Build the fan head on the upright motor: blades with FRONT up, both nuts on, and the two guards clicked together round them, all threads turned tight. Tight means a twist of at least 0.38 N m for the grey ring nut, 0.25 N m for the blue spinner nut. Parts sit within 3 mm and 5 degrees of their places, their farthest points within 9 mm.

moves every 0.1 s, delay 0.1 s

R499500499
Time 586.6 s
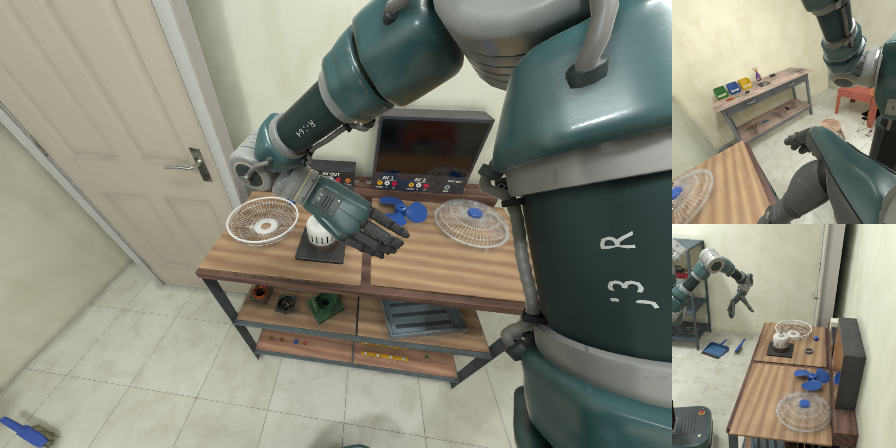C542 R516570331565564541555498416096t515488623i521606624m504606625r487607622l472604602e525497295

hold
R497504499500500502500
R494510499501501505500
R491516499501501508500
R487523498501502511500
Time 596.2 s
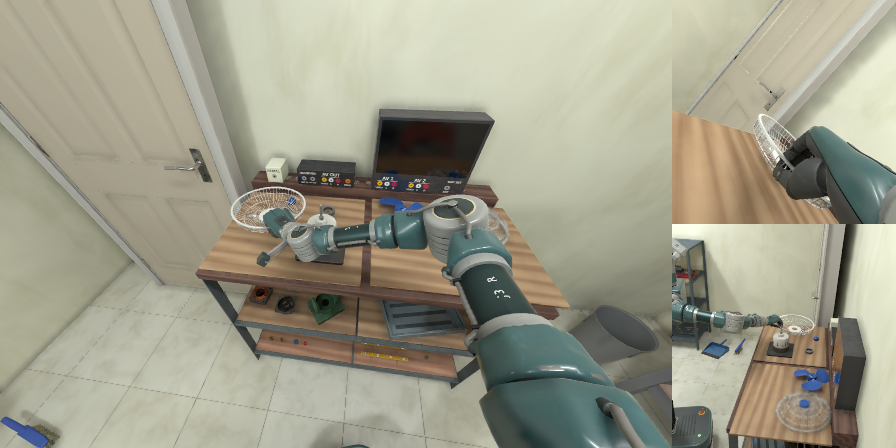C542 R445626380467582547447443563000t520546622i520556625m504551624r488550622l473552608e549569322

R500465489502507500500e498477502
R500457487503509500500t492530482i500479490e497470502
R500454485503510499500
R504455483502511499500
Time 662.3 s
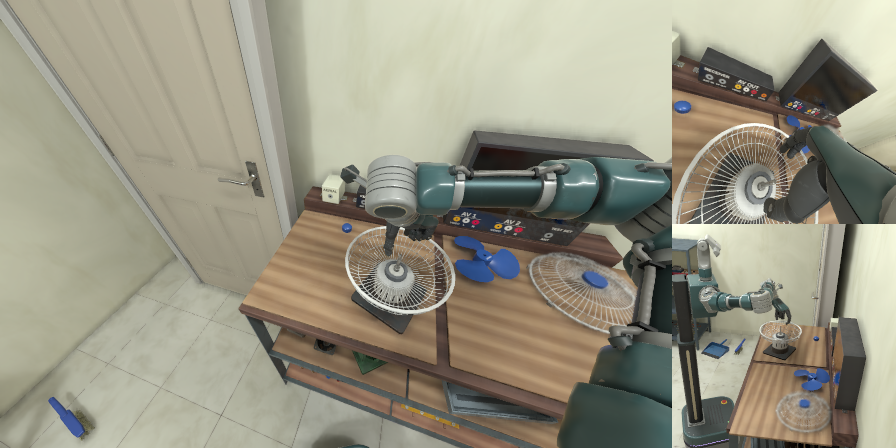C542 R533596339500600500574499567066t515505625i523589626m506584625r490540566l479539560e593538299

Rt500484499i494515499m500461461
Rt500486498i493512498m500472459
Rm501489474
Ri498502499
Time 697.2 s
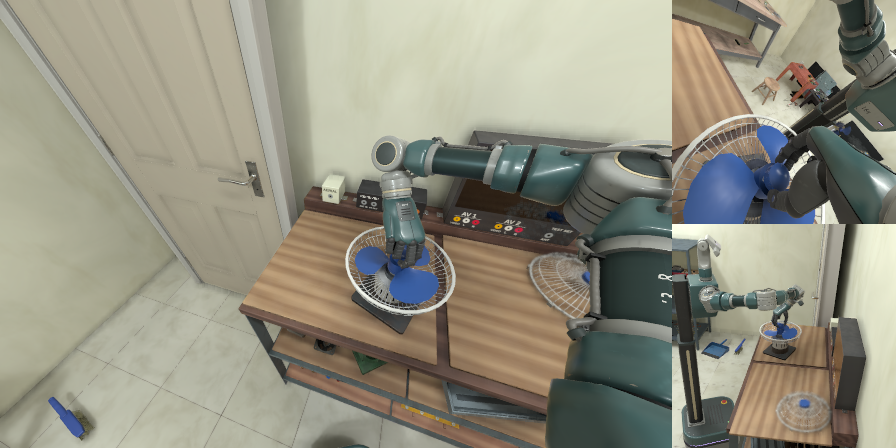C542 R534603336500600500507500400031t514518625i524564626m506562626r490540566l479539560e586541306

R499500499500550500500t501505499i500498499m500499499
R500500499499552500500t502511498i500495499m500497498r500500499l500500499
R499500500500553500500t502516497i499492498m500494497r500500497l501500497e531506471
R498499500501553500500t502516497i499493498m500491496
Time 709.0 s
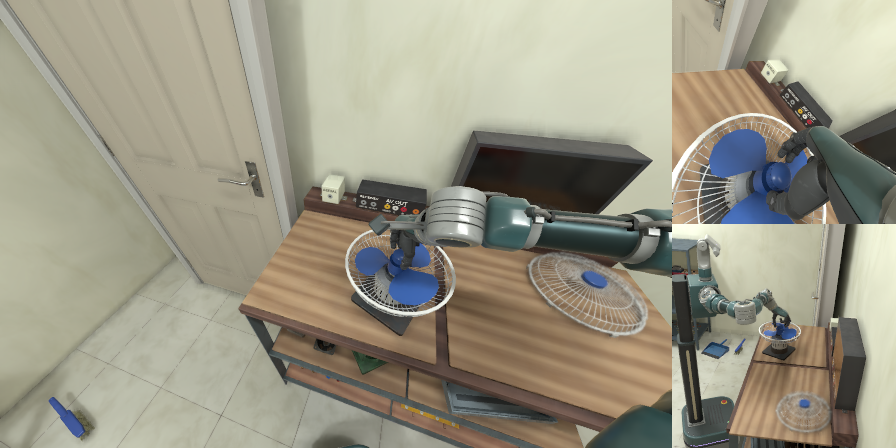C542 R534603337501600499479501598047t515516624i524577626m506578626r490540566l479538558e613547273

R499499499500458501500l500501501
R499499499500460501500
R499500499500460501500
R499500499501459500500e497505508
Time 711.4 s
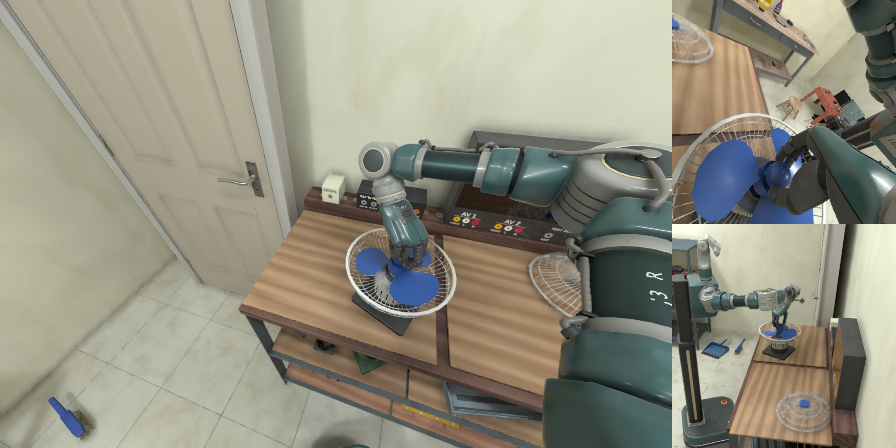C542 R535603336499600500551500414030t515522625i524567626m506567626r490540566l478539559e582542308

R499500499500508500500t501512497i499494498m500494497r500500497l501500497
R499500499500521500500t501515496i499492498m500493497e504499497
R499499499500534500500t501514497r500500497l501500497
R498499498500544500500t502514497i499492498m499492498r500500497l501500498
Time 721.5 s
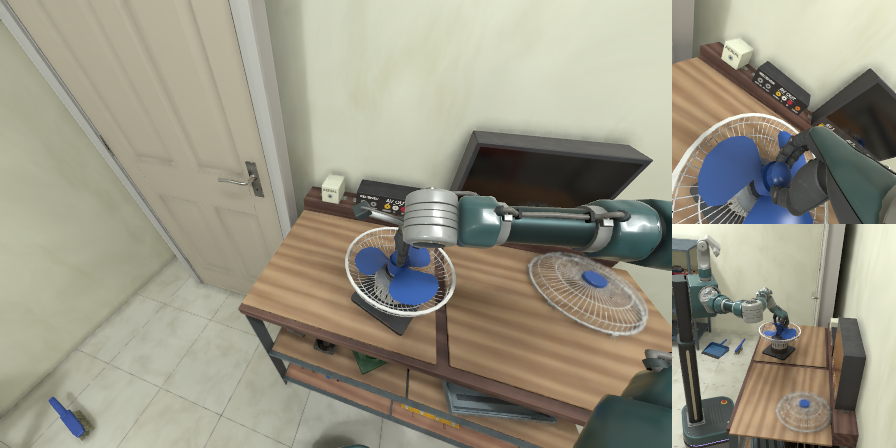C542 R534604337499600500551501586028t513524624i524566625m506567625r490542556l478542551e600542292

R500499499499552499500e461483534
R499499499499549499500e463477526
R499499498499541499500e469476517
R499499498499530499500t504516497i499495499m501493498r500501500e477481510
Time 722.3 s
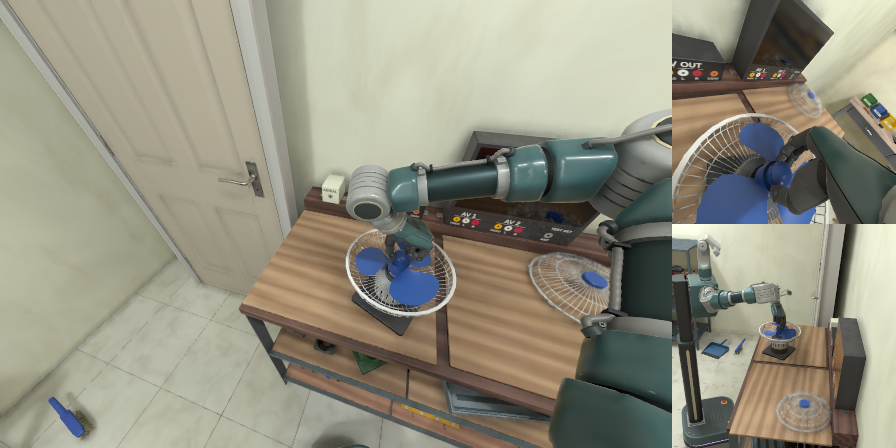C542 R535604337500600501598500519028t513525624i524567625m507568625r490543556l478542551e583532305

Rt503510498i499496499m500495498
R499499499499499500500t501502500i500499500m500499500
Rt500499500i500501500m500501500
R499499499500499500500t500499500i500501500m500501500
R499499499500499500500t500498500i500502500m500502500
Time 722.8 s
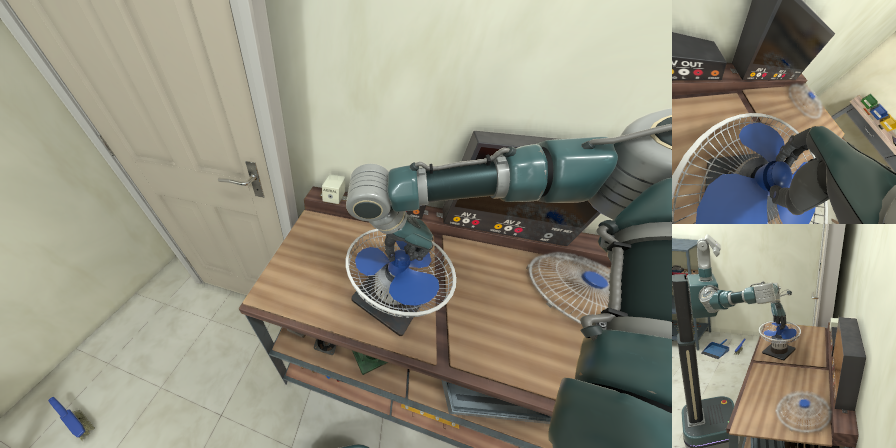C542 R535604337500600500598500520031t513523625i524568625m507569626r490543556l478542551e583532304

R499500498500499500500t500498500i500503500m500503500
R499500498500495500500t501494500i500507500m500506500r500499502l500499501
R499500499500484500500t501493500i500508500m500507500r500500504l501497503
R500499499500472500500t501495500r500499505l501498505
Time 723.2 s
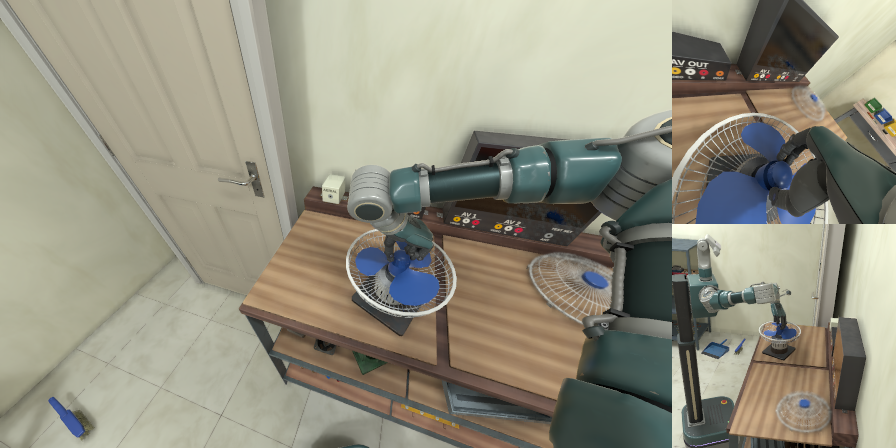C542 R535604337500600500595501532042t514518625i524574625m507575626r490542558l478540552e585532303

R500499499500461500500r500497505e525502480
R499499499500453500500t501500500r500497504
R498499499501450500500r500498503l500500502e538512466
R498500499501450500500r500500502
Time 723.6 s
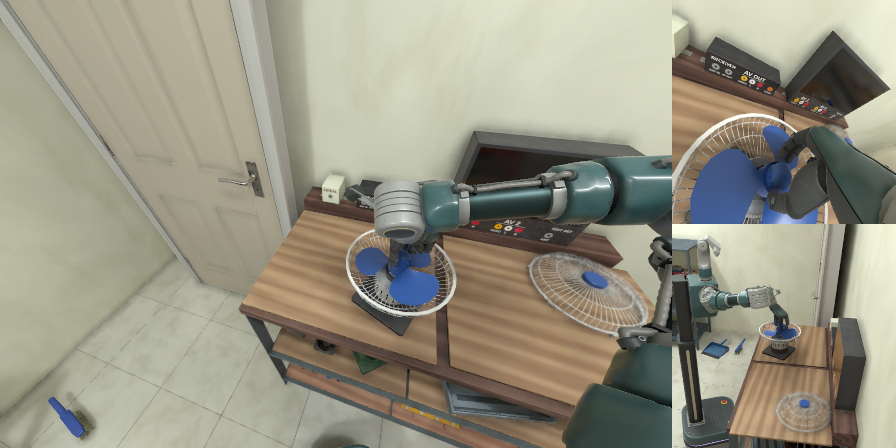C542 R534604337500600499555501583047t515516625i524577625m507578626r490540563l478539556e598534292

R498500499501450500500r500500502l500500502
R498500499501450500500
R499500498500452500500r500501501l501500502
R499499498500454501500r500501501
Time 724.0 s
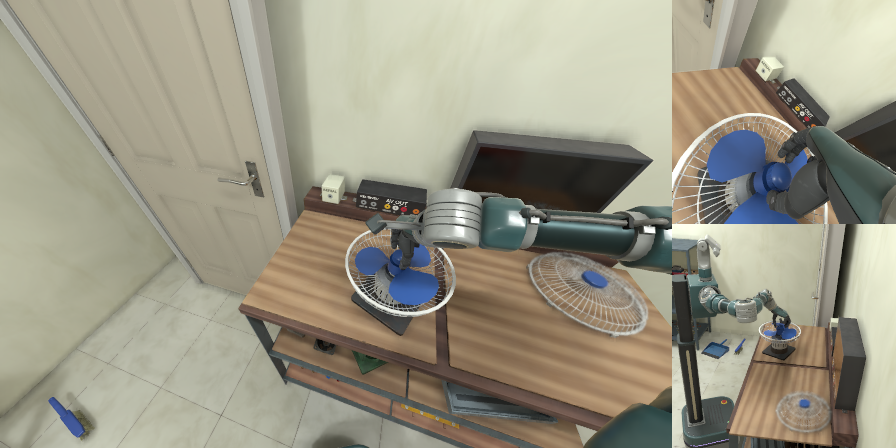C542 R534604337501600499484501599047t515516625i524577625m507578626r490540565l478539559e612545276

R499499499501456501500
R499500500501459501500
R499500499500460501500
R499499499500460500500
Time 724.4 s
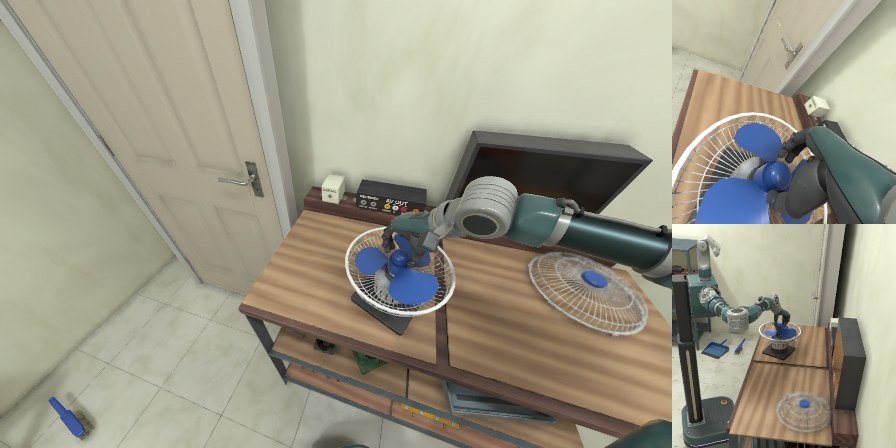C542 R533604337500600499429500570047t515516625i524577625m507578626r490540566l479539559e615551269

R499499499501459500500
R499499499501456500500e494505516
R499500498500453500500
R499500497500451500500
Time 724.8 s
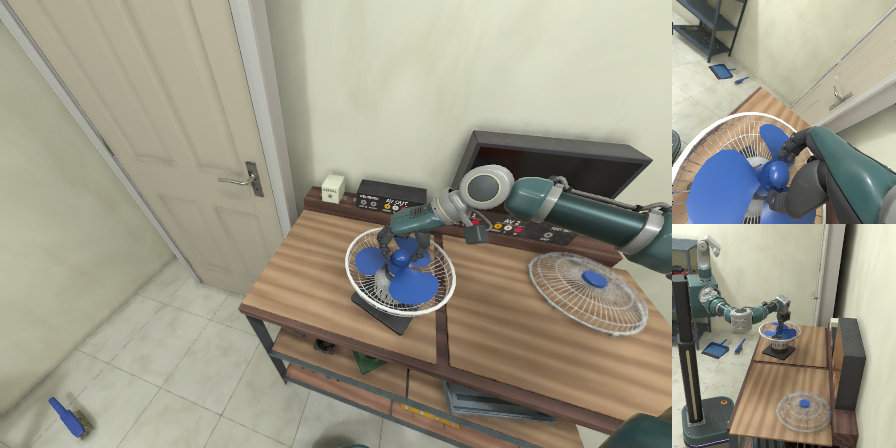C542 R534603337500600500401500512047t515516625i524577625m507578626r490540566l479539559e612551277

R498499498500450500500
R498499497500449500500e477494535
R499500498500449500500
R500500498501450500500
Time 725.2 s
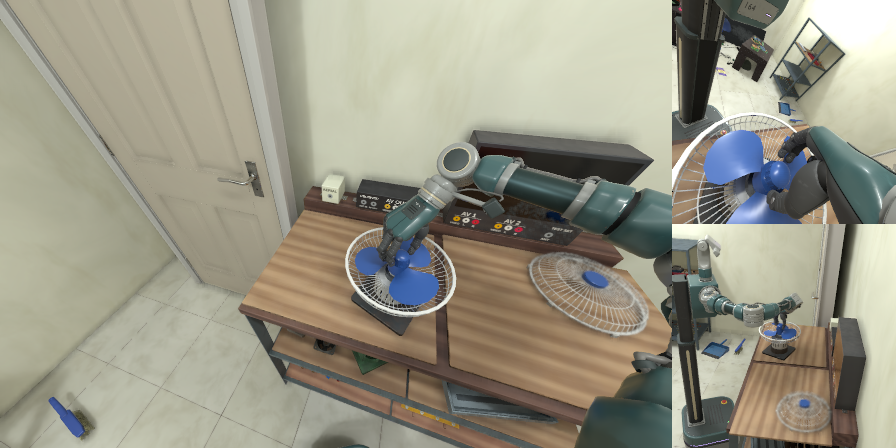C542 R534603336499600500420499440047t515516625i524577625m507578626r490540566l479539559e602550292

R500500498501450499500e470495532
R500500498501449499500e469490529
R500499498500449499500
R500499499501450499500e473491520
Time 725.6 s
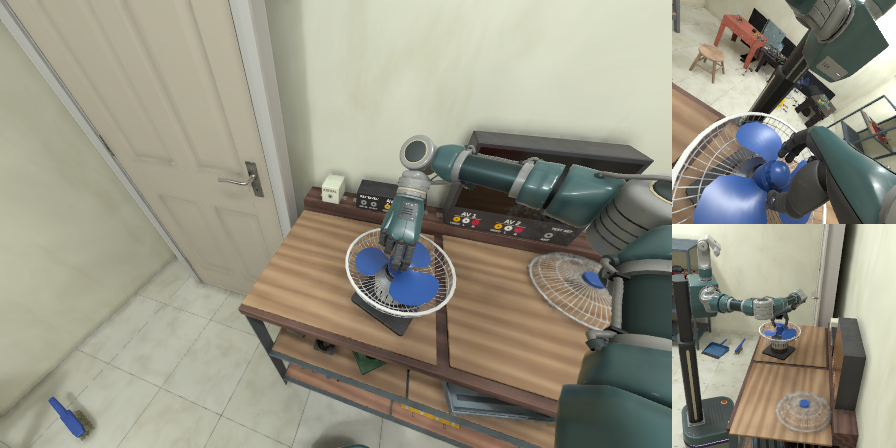C542 R534604336499600499483499401047t515516625i524577625m507578626r490540566l479539559e590548303

R500500499501451499500t500503500i500498500m500497500e475484515
R500499499501457499500t500506500i500495500m500494500e480482510
R500499499500466499500i500495500e485483506
R500500499500481499500t500505500i500495500m500494500
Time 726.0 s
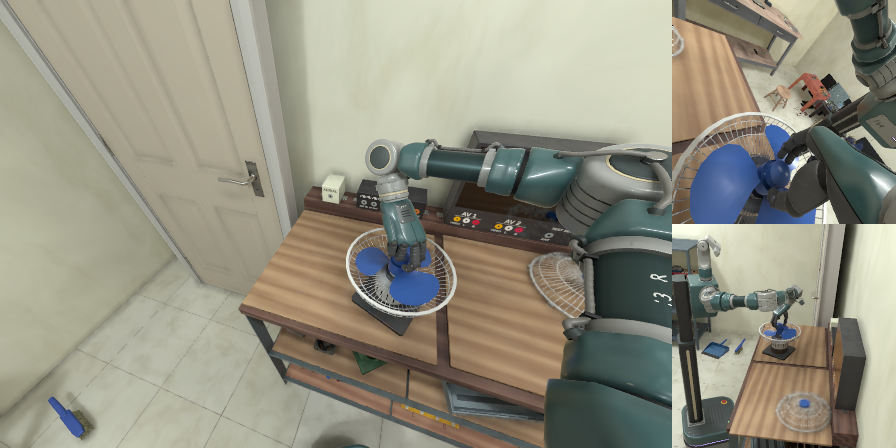C542 R535604336499600499545500411037t515521625i524573625m507573626r490540566l479539559e582540308

Rt500505500i500495500m500494500
R500500499500499500500t500502500i500495500m500494500
Rt500500499i500495500m500494500
Ri500495500m500499499
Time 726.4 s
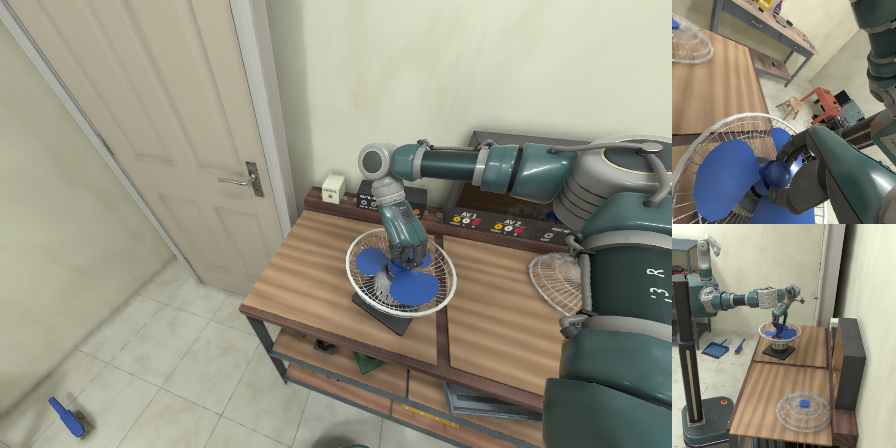C542 R535604336500600499551499414031t515522625i524568626m507567626r490540566l479539559e581540308

R499499499501502500500i500497500
R498499499501512500500t501508499i500498499m500496498r500500499
R498499499500524500500t501513498i499496498m499493498r500500497l500500498e506501496
R499500499500537500500
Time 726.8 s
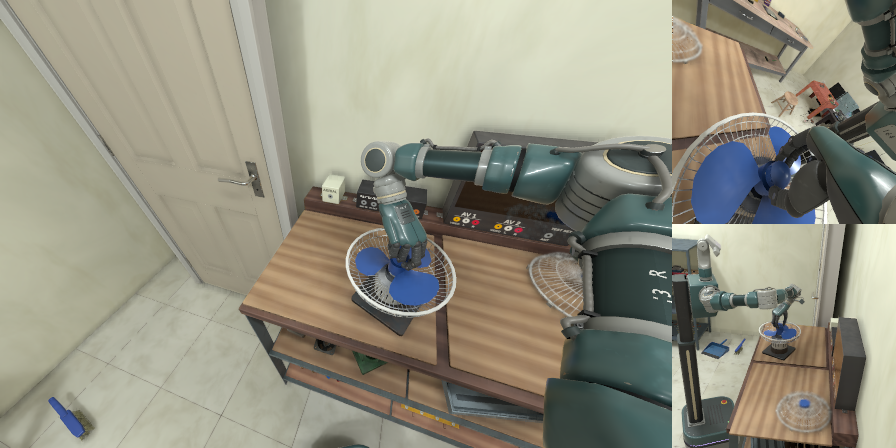C542 R535604336500600500534500406029t515523624i524566625m507567625r490540565l479539559e582540308

R498500499500546500500i499495499r500500497l501500497e518506489
R498500498500550501500m500493498r500500497
R498500499500550500500l501501497
R498500499500550500500r500500497
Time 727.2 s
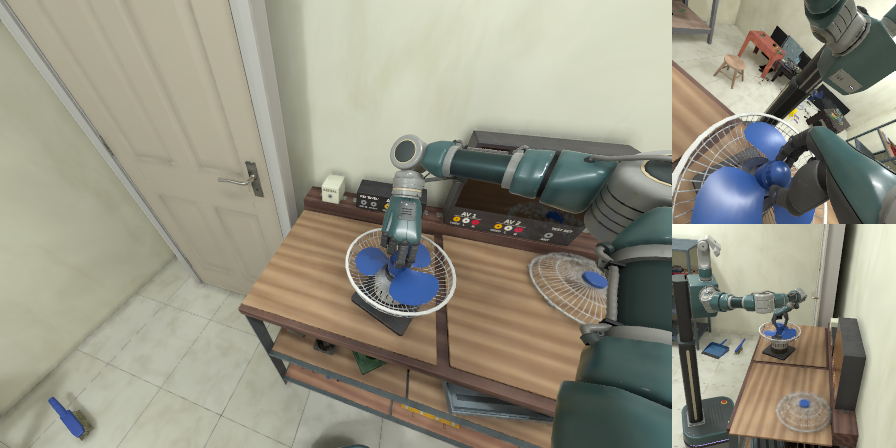C542 R534604336500600500463500407028t515523624i524566625m506566625r490540562l479539556e592543301

R498500499500550500500e530505471
R498500499500551501500t500511498r500501497l500500498
R498500500500551501500
R498500500500550500500e527508464
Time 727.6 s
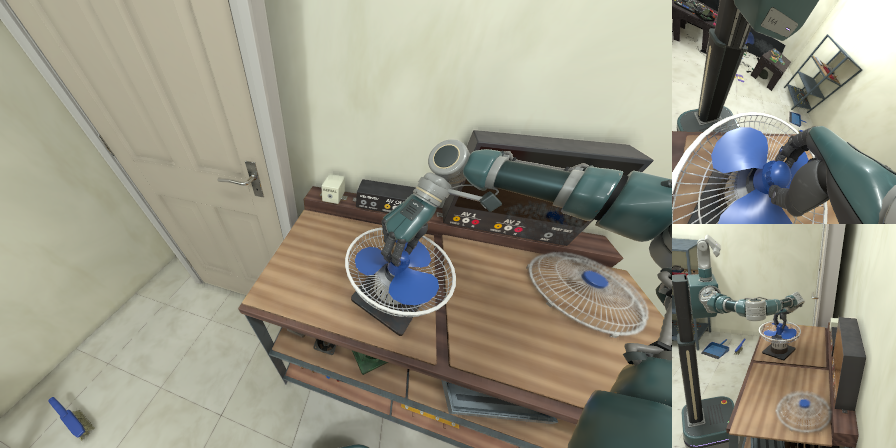C542 R534603336500600500409500459028t515523624i524566625m506566625r490541558l479540553e605546287

R498500500500550500500m500494498r500501498l500501498
R498500500500548500500e520506466
R499500501500546501500t501512498
R499500501500543501500t501513497i499495498m500493498r499501499l500501499
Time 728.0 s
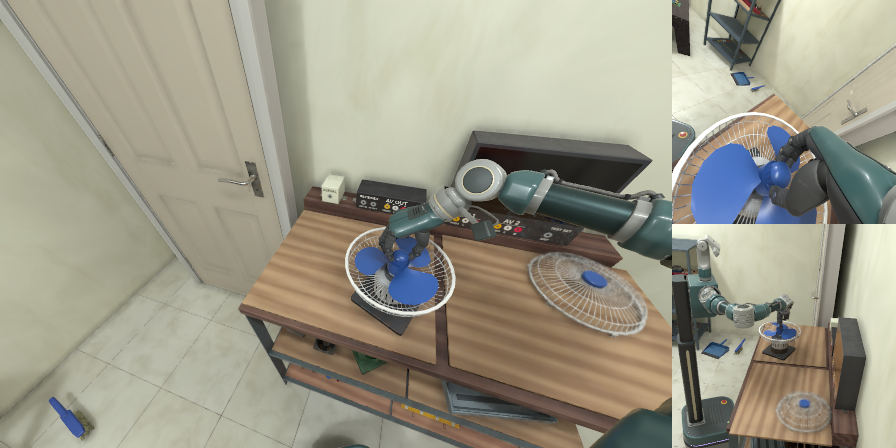C542 R533604337500600500404500529028t515523624i524566625m507566625r490542557l478541551e613548274

R499500500500541500500t501512498i499496499m500494499
R499500500500539500500t501514497i499495499m499493498
R499500500500540500500t502516496i499494498e503509496
R499500500500541500500
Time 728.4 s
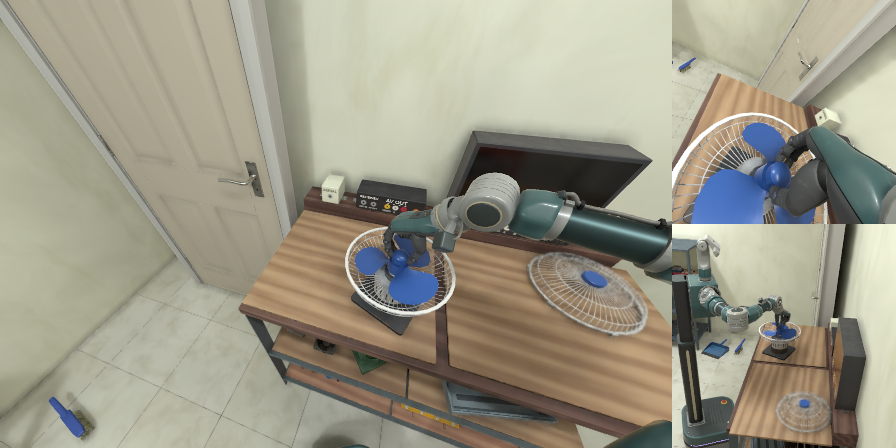C542 R533604337500600500438500578028t514523624i524565625m506566626r490542556l478542551e615551270

R499500500500542500500
R499500500500544500500
R499500500499547499500
R499500500499550499500
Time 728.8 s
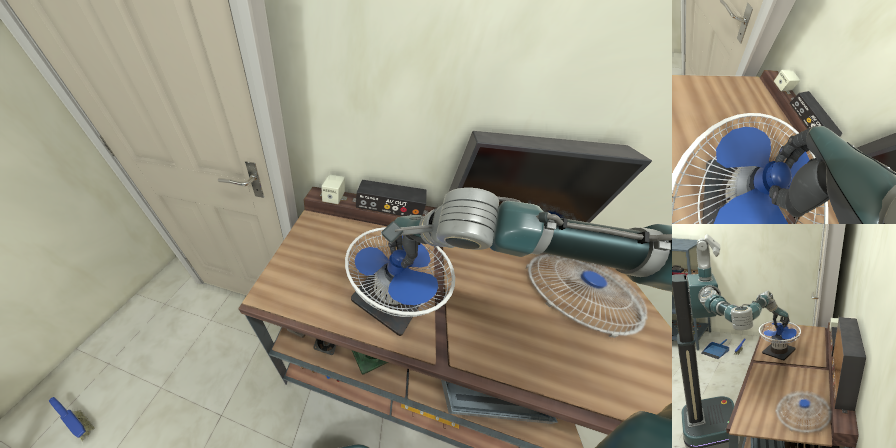C542 R534604337499600499498501600028t514523624i524565625m506566626r490542556l478542551e610548279

R500500500500551499500
R500500500500551499500e464482542
R500500499499551499500
R499500499499552499500e462484534
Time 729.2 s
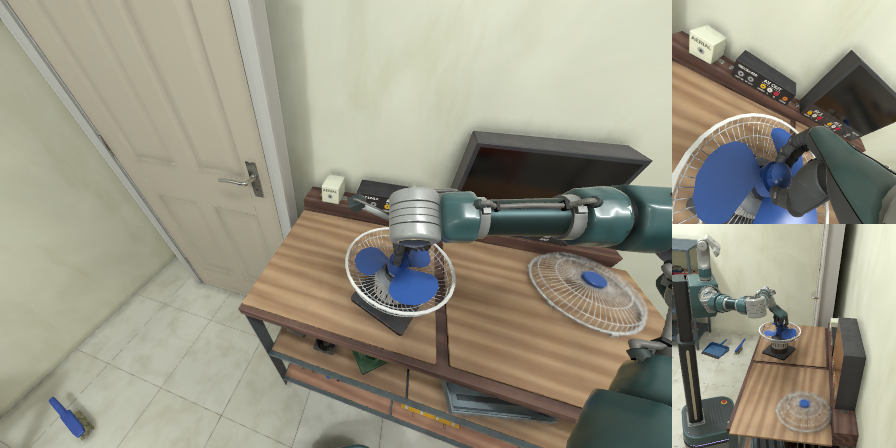C542 R534604337499600500567501574027t514523624i524565625m506566626r490542556l478542551e596540296

R499500498499549499500e463479526
R499499498499540499500e470479516
R499499498499529499500t504515497i499495499m500492497
R499499498499515499500
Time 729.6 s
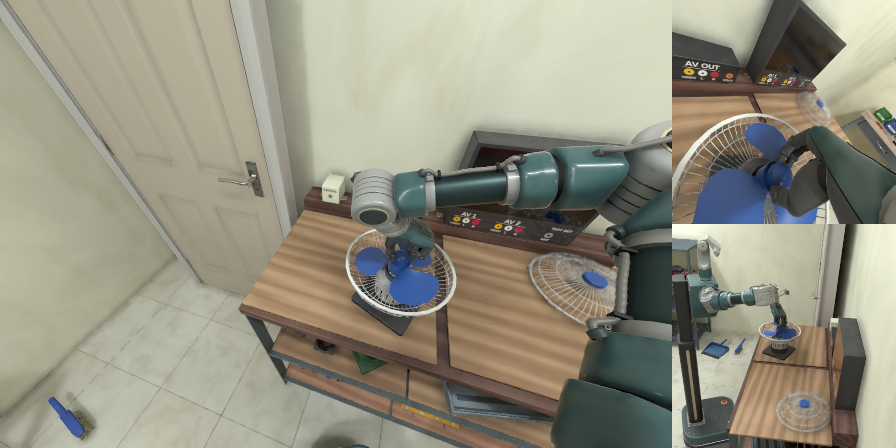C542 R535604337500600501597500523027t514524624i524565625m506566626r490542556l478542551e584533304

hold
hold
Rt501509498i499496499m500495498
Rt500501500i500499500m500499500
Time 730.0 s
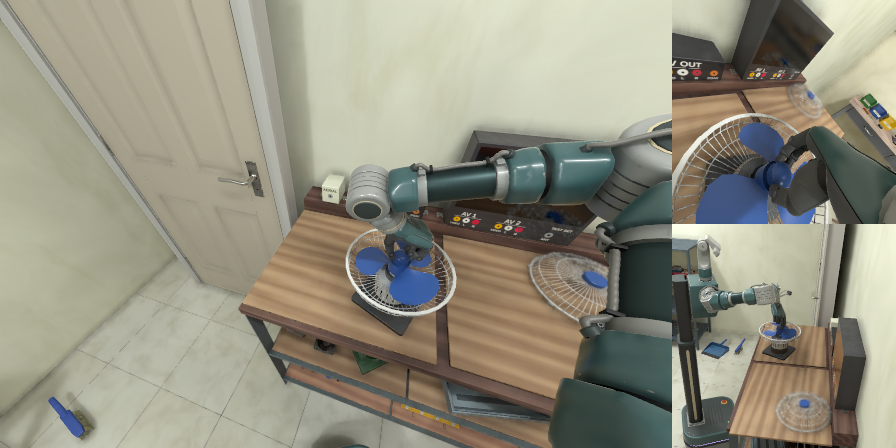C542 R535604337500600500598500520028t515524624i524565625m506567626r490542556l478542551e583533305

R499499499500499500500t500499500i500501500m500501500
Rt500499500i500502500m500501500
R499500499500499500500t500498500i500502500m500502500
R499500499500496500500t500498500i500503500m500503500
R499500499500486500500t500493500i500508500m500510499r500499502l500499502
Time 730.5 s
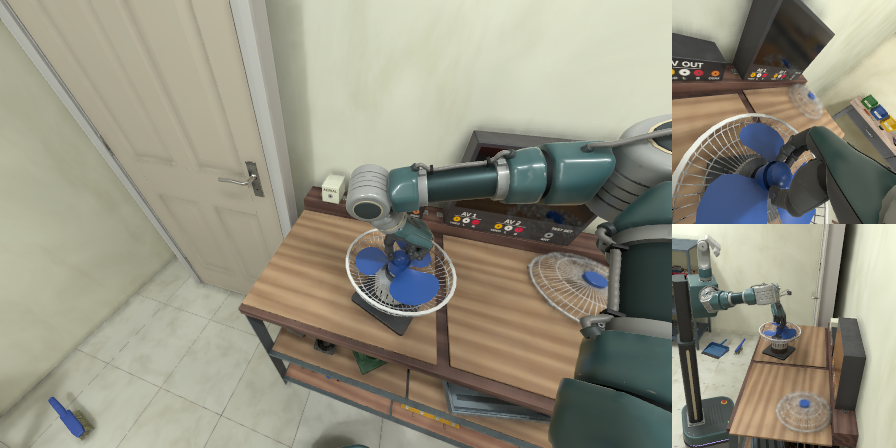C542 R535604337500600500598500522032t515521624i524568625m506569626r490542556l478542551e584533304

R499499498500475500500t500494500i500509500r500499504l500499503e514498489
R499499498500463500500t500496500r501497505l501497504
R499499499500454500500m500502500r500499506l501499505
R499500499500450500500e538512467
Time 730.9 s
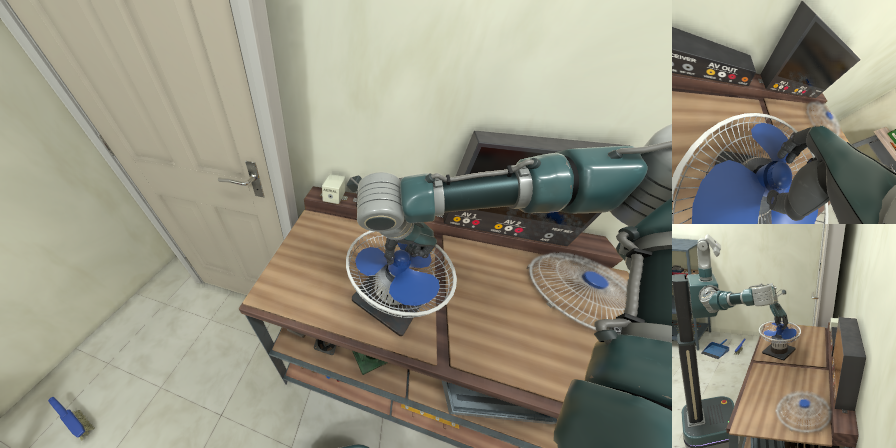C542 R535604337500600500579500561047t515516624i524577625m506578625r490540561l478539554e593534297

R499500499500450500500r500501503l500500503
R498499499501450500500m500499500r500500502
R498499499501450501500r500500502l500500502e536525455
R498499499500451501500
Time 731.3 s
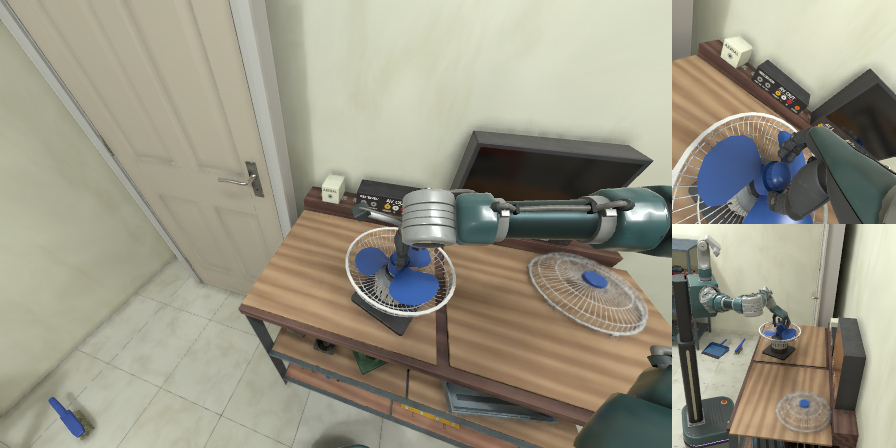C542 R534604337500600499515501599047t515515624i524577625m506578625r490540565l478539558e609542280

R499500499501453500500l501500501
R499500500501456501500
R499499499500459501500
R499499499500460501500
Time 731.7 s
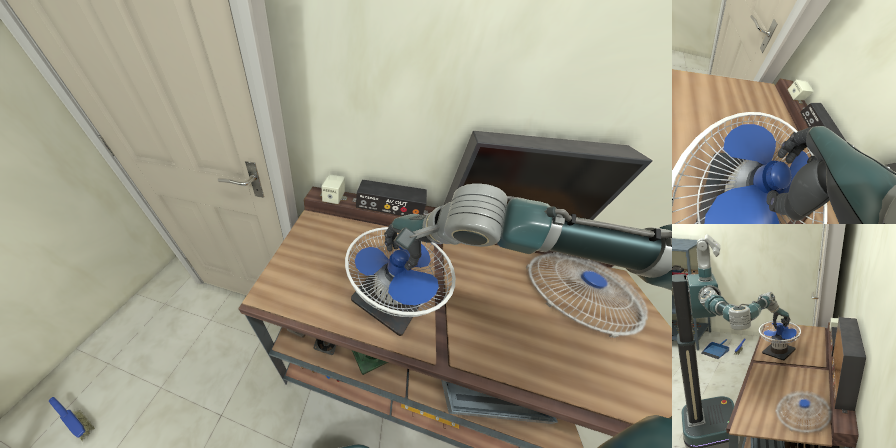C542 R534604337500600500449501586047t515515624i524577625m506578625r490541566l479539559e615550270

R499500499500460501500
R499499499501460500500e498506507
R499499499501458500500
R499500498500455500500e490505523
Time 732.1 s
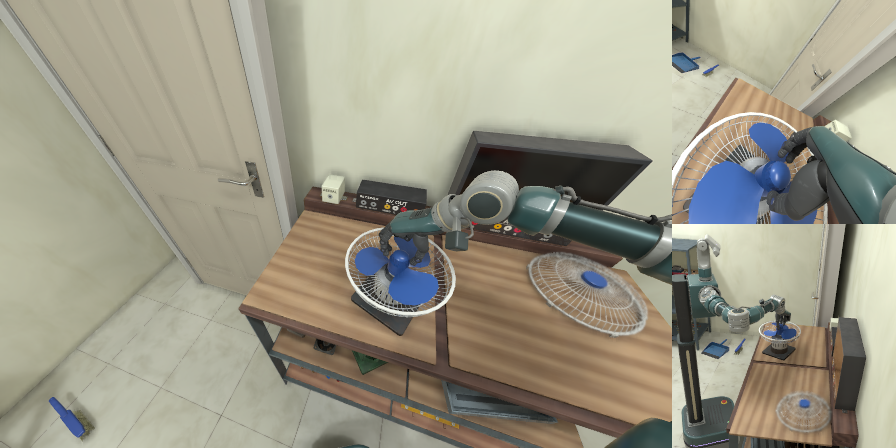C542 R533604337500600500409500541047t515515624i524577625m506578625r490541566l479539559e614552273

R498500498500452500500
R498500497500451500500
R499499498501450500500e478494534
R499499498501449500500
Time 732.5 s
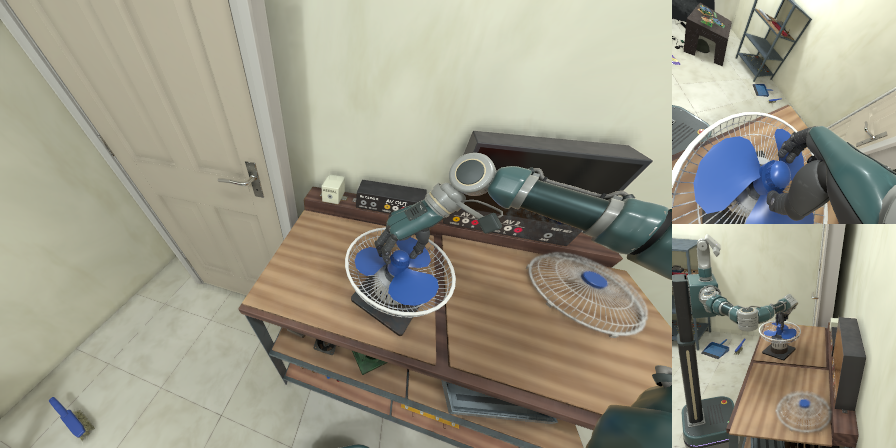C542 R533604336500600500404500471047t515515624i524577625m506578625r490541566l479539559e606552286

R500499498500449500500
R500500498500450499500e470494533
R500500498501450499500e470490529
R500499498501449499500
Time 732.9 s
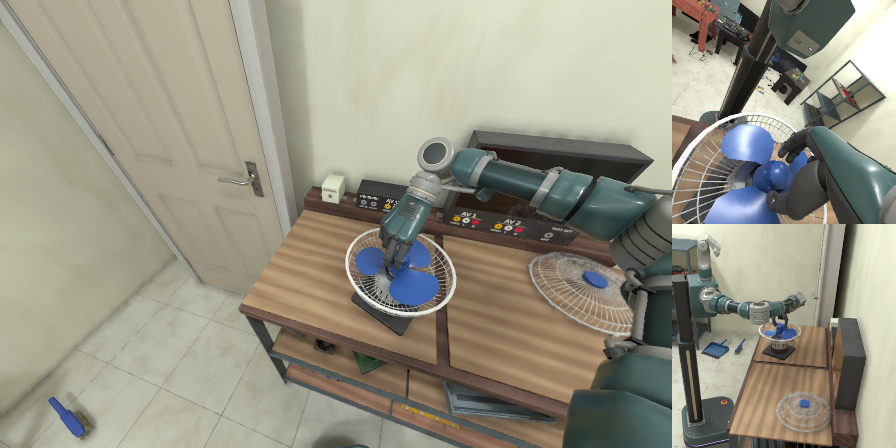C542 R534604336499600500451499413047t515515624i524577625m506578625r490541566l479539559e594549300

R500500498500449499500e472493522
R500500499501450499500t500501500e474485517
R500499500501455499500t500505500i500495500m500495500e478478511
R500499499501463499500e483481507
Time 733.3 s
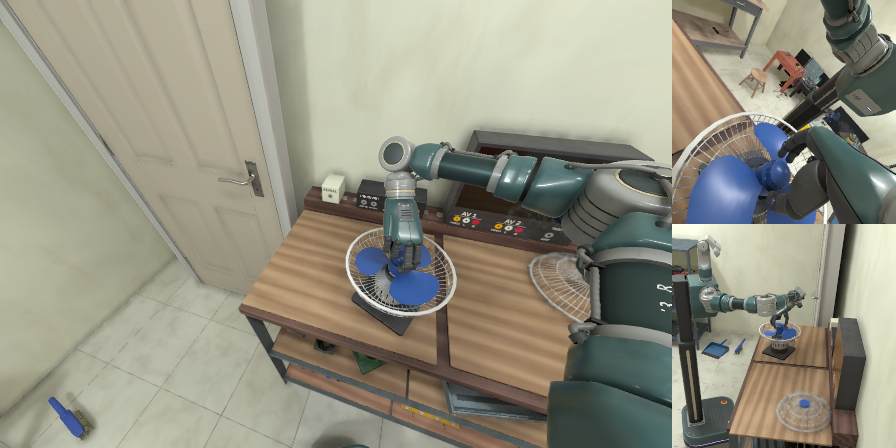C542 R534604336499600500524500403047t515516624i524577625m506577625r490541566l479539559e583543307

R500500499500476499500t500505500i500495500m500495500
Rt500504500i500496500m500495500
R499499499500498500500t500504500i500496500m500495500
R499499499t500504500i500496500m500495500
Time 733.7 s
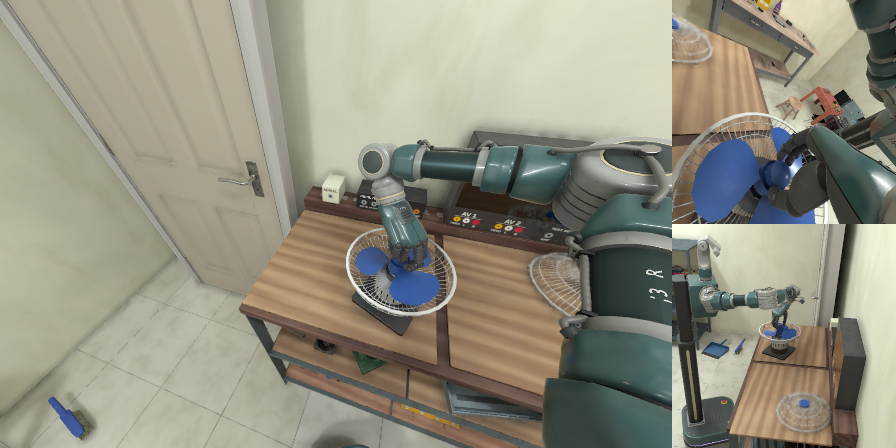C542 R535604336500600499550499414034t515522624i524571625m506570625r490541566l479539559e581540308

Rt500501500i500496500m500495500
Rt500499500i500496500m500498500
R499500499500509500500t500502500i499500500m500499500
R499500499500522500500t501513497i499496499m500495498r500500499l500500499
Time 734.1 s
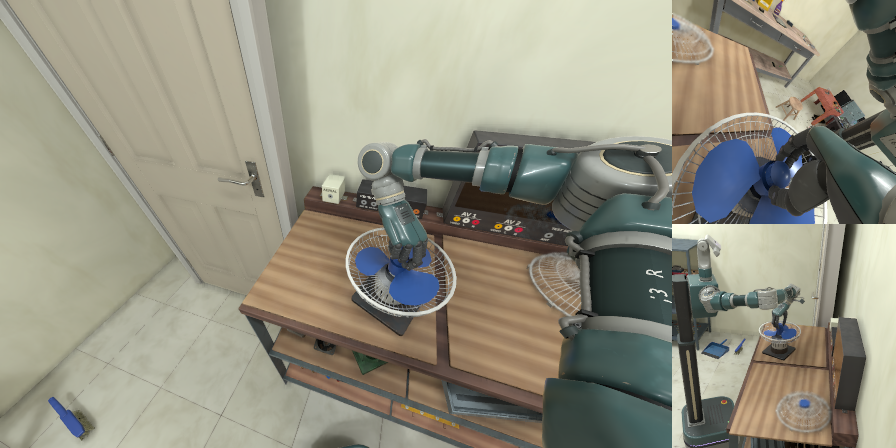C542 R535604336500600499546500411031t515522625i524567625m506567626r490541566l479539559e581541308

R499500499500536500500t502523494i499492497m500491496r500500497l500500497e511502493
R499500498500546500500t503523494i499490497m500490496
R499499498500552500500t504524493i499489497m500489496r500500497l501500497
R499499498500554500500t504524493i498488497r500500497l501501498
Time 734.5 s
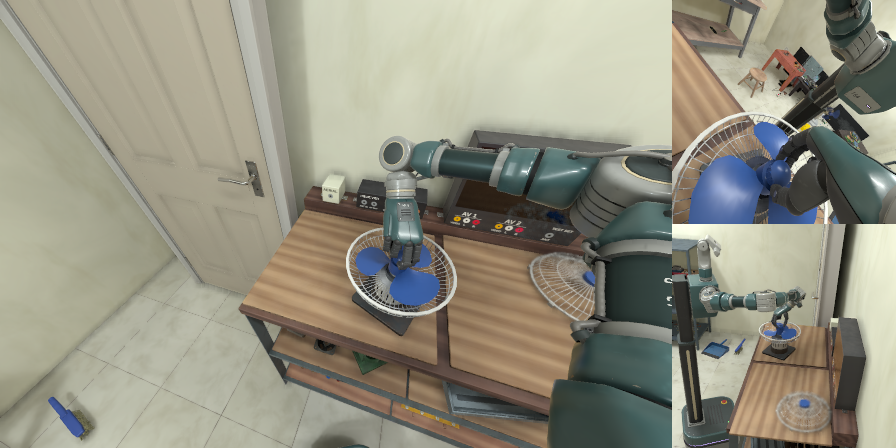C542 R534604336500600500484500401027t514525624i524567625m506566625r490540563l479539556e589543303

R499499498500554500500l501501498
R498499498500554500500r500500497l500500498e533505468
R498499499500554501500
R498499499501554501500t504525492r500501497l500500498e531507462
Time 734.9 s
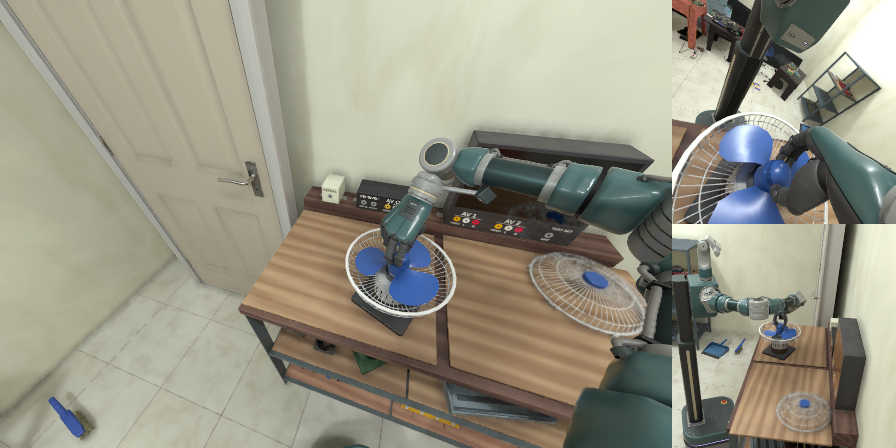C542 R534604336500600499417500444027t514525624i524567625m506566625r490540560l479540554e602546291

R498499499501555500500
R498499499500555500500e525507460
R498499499500551501500r500501498l500501499
R498499499501545501500
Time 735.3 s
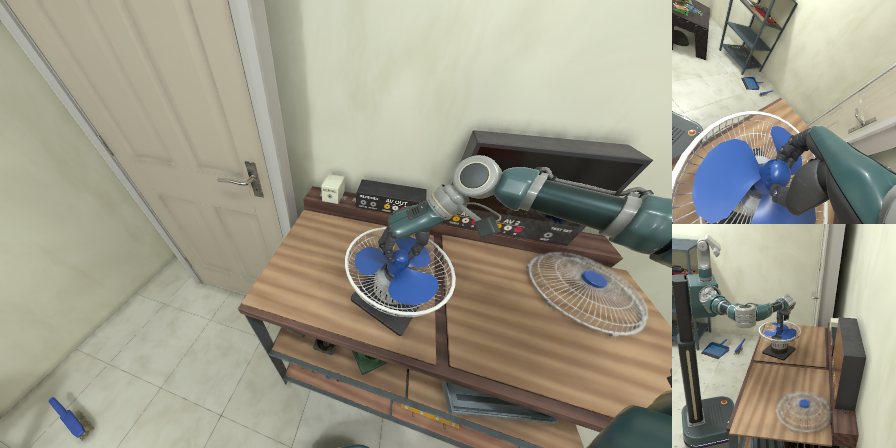C542 R534604337500600499402501521026t514525624i524567625m506566625r490541557l479540552e612548275

R498499499501542500500
R497499500500540500500r499501499l500501499
R497500500500540500500
R498500500501541500500e500504500
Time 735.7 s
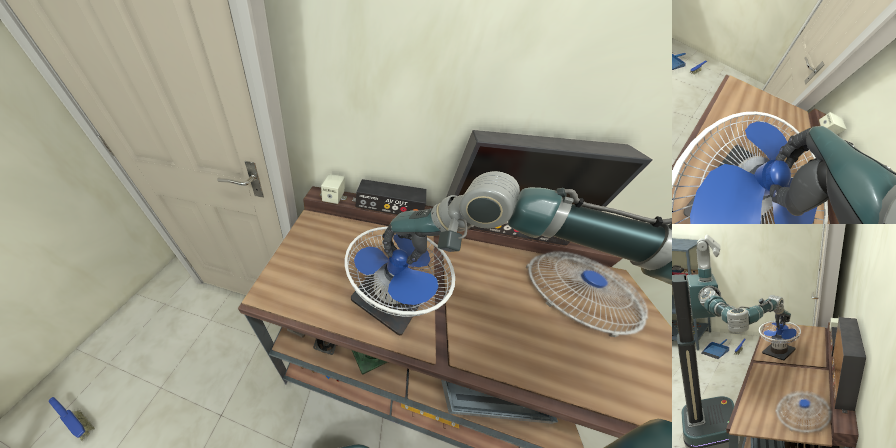C542 R533604337500600499432501573026t514524624i524566625m506565625r490543556l478542551e615550270

R498500500501542500500
R498500500500542499500e494503517
R498500500500539499500
R498500500501535499500
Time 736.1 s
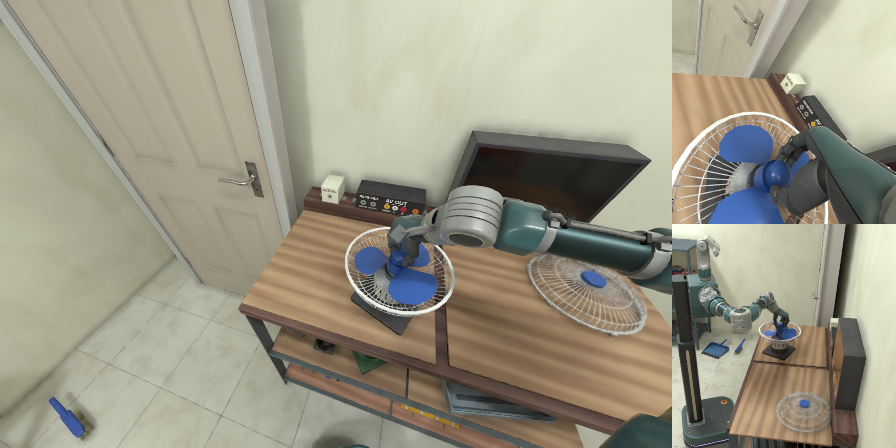C542 R534604337499600499487501599026t513524624i524566625m506565625r490543556l478542551e612551276

R498500501501522499500t506526492i499490497
R498500501500508499500
hold
hold
